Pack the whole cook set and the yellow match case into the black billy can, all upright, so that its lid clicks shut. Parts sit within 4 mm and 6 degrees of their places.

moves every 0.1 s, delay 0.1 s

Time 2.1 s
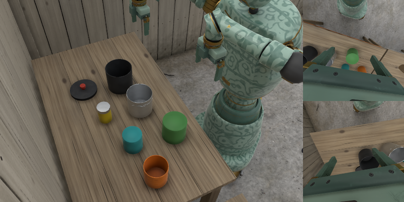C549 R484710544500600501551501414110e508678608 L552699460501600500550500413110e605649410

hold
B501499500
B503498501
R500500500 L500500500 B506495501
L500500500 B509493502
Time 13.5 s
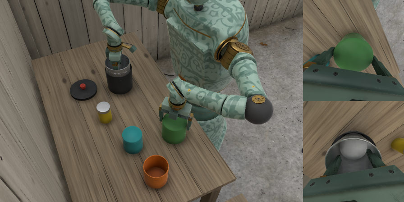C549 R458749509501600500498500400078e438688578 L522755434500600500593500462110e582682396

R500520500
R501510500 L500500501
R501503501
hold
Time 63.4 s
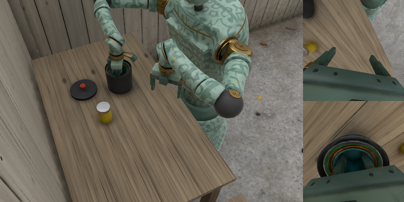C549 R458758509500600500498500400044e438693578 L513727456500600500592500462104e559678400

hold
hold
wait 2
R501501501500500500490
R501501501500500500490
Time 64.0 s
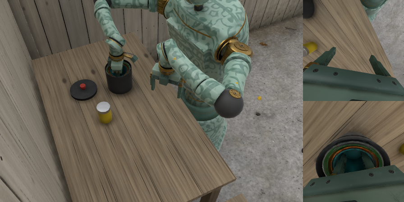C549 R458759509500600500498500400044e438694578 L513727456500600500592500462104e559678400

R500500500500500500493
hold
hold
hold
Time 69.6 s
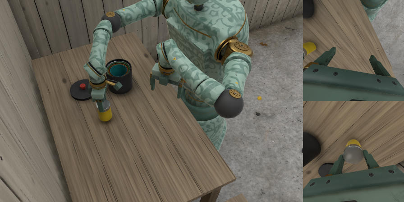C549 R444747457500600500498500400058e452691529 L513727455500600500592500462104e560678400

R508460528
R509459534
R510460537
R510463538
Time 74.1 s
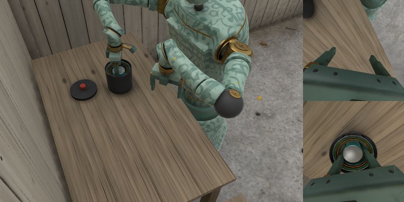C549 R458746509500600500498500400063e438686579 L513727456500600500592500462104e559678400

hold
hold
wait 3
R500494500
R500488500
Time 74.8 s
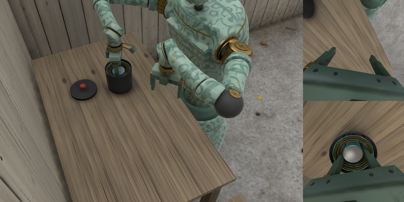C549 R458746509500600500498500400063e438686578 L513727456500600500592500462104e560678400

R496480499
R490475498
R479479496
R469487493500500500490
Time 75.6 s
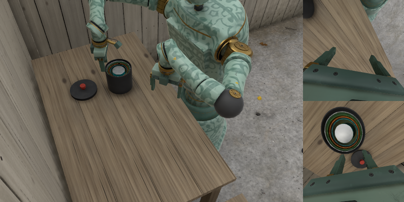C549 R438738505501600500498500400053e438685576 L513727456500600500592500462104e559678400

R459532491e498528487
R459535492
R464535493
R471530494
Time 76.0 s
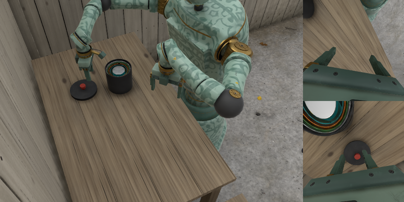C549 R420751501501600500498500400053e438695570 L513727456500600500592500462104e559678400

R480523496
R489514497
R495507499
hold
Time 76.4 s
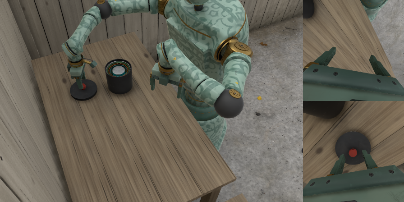C549 R413759499501600500498500400053e438700566 L513727456500600500592500462104e559678400

hold
hold
hold
R501501501
R501504502
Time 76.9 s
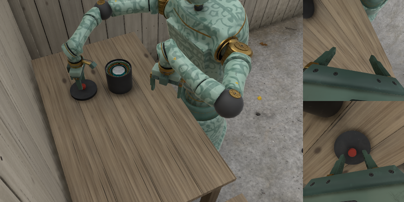C549 R413760499500600500498500400053e438700567 L513727456500600500592500462104e559678400

R501508503
R500511503
R500513502
R500513501
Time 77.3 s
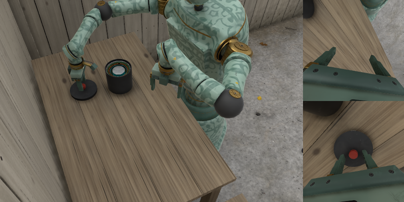C549 R413764500500600500498500400053e439702567 L513727456500600500592500462104e560678400

R501510500
R501506500
R500503500
hold
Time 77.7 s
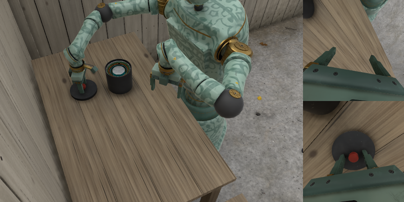C549 R413768500500600500498500400053e439704567 L513727456500600500592500462104e560678400

hold
R501499500500500500461
hold
hold
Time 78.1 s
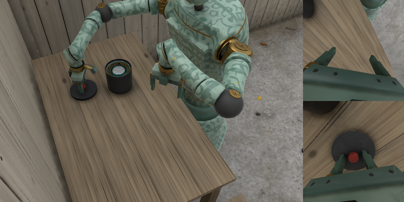C549 R413768500500600500498500400036e439704567 L513727456500600500592500462104e560678400

hold
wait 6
R501493500
R501485500
R504473500
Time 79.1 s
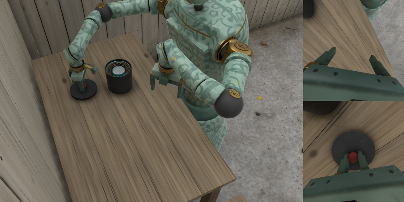C549 R413765500500600500498500400027e439703567 L513727456500600500592500462104e559678400

R507463500
R511455500501500500500
R516450500
R520450500502500500500
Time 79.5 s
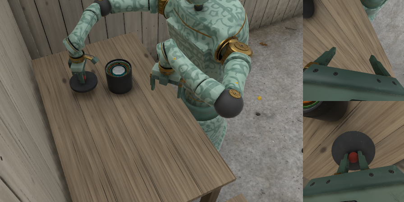C549 R417748500500600500498500400027e438693569 L513727456500600500592500462104e559678400

R523455500
R530463499502500499500
R537473499503500499500
R545484498504500499500
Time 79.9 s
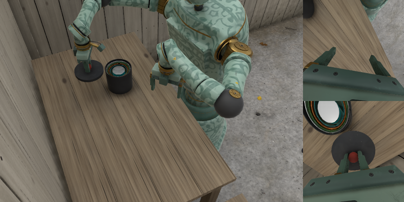C549 R429732500500600503498503400027e439682569 L513727456500600500592500462104e559678400

R550492498504500499500
R548498498
R542500499502500499500
R530501500502500499500
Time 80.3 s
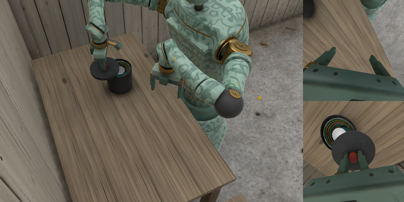C549 R448731499500600507498507400027e440676567 L513727456500600500592500462104e559678400

R519501500502500500500
R509501500
hold
hold
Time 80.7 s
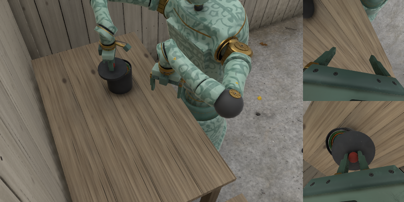C549 R453731499500600509498509400027e441675565 L513727456500600500592500462104e559678400

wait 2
R503500503
R505502507
R508504512
R511506516
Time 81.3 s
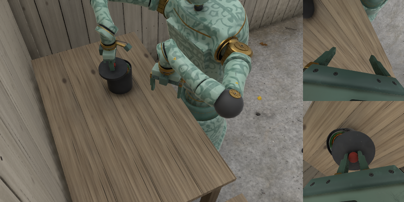C549 R454732501500600509498509400027e440675567 L513727456500600500592500462104e560678400

R511507515
R508507513
R504506509
R501505506
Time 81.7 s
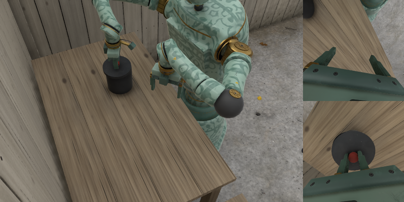C549 R458735507500600509498509400027e440676572 L513727456500600500592500462104e560678400

R501504505499500500500
R501502504498500500500
R500501503497500500500e498509509
R500502502495500500500e498511511
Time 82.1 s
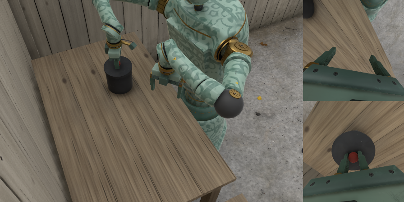C549 R458737508500600508498508400027e440677574 L513727456500600500592500462104e560678400

R500504502495500500500
R500503501495500500500
R500504501
R500505501
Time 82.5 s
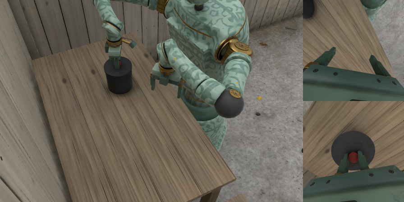C549 R458737509500600500498500400027e439681578 L513727456500600500592500462104e560678400

hold
hold
hold
hold
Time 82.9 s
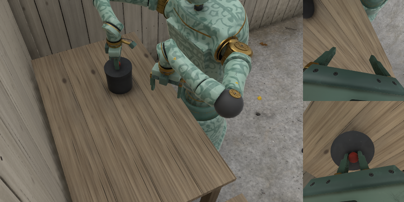C549 R458739509500600500498500400027e439682578 L513727456500600500592500462104e559678400

hold
R501501500
R501502500
R501504501
R500507501
R500509500
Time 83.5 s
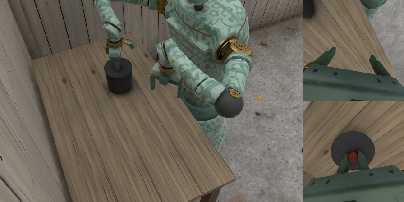C549 R458740509500600499498499400027e439683579 L513727456500600500592500462104e559678400

R500510500
R500512500
R500512500
hold
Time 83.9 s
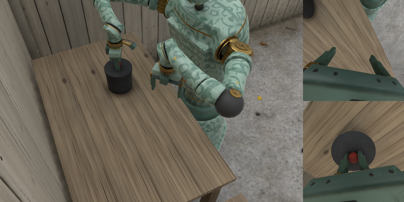C549 R458740509500600501498501400027e439683578 L513727456500600500592500462104e559678400

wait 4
R500510499
R500508499
R500504499
R500501499
R500499499
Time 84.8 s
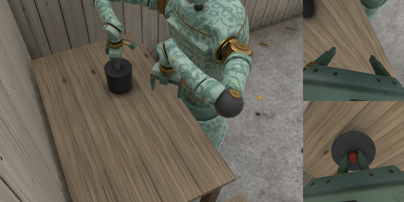C549 R458740509500600501498501400027e439683578 L513727456500600500592500462104e560678400

R500497499
hold
hold
hold
hold
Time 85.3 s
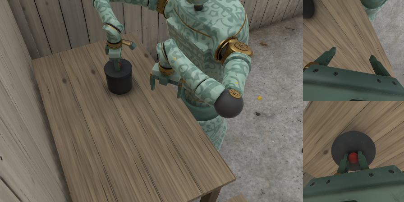C549 R458740509500600500498500400027e439683578 L513727456500600500592500462104e560678400

hold
R500498500
R500499500500500500525
hold
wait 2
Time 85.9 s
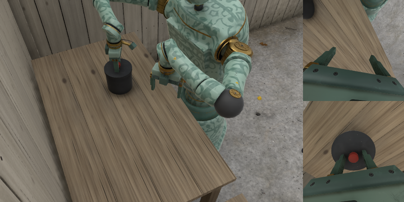C549 R458740509500600500498500400052e439682578 L513727456500600500592500462104e560678400

R501499501
R501493501
R501485500
R501471500
R501460500
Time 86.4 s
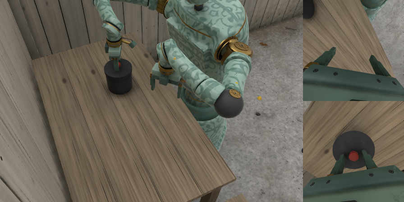C549 R458737509500600500498500400052e439681578 L513727456500600500592500462104e560678400

R500454500
R501457500
R501468500
R501480501500500500500
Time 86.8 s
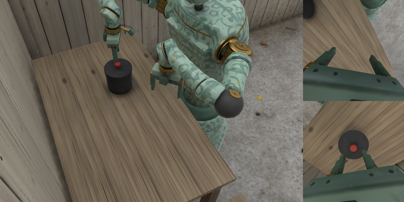C549 R458718509500600500498500400052e443667579 L513727456500600500592500462104e560678400

R500491501
hold
hold
hold
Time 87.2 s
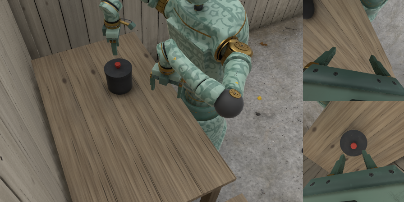C549 R458715509500600500498500400052e443666579 L513727456500600500592500462104e559678400

hold
hold
hold
hold
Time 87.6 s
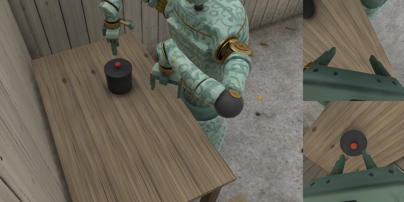C549 R458715509500600500498500400052e443666579 L513727456500600500592500462104e560678400

hold
hold
hold
hold
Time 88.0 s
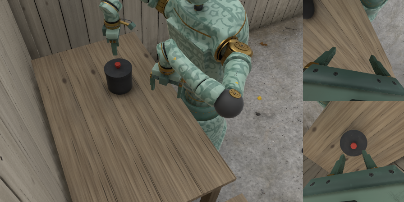C549 R458715509500600500498500400052e443666579 L513727456500600500592500462104e560678400

done
